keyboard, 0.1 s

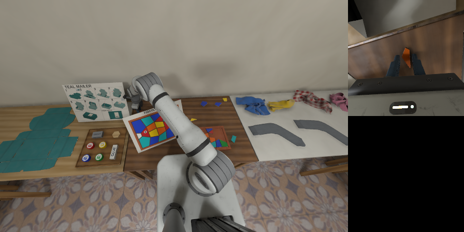R -299 796 600, -8 100 1, 12 0 99, 27. Base. Camera 820, 0 83 56, 100 0 0

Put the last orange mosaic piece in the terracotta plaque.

> f2 x12
